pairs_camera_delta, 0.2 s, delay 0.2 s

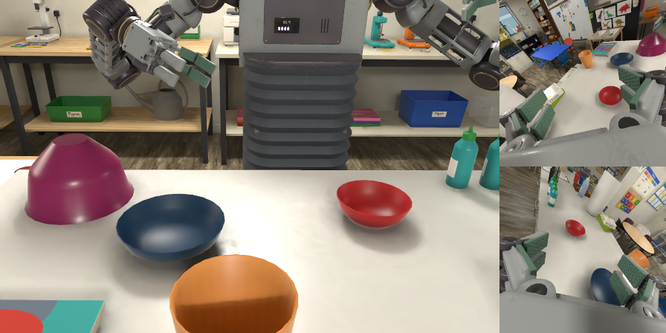R -102 -172 757, 80 56 -22, -37 17 -91, 110. L 418 -260 651, -64 62 -46, -72 -26 65, 112. Camera 397, 1 -90 -43

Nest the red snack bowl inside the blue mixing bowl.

R: position x=+60 y=+20 z=-3 rotation rx=-4.9 ry=-12.2 rz=+7.3 grip=-10 | L: position x=+0 y=+0 z=+0 rotation rx=-0.1 ry=+0.0 rz=+0.0
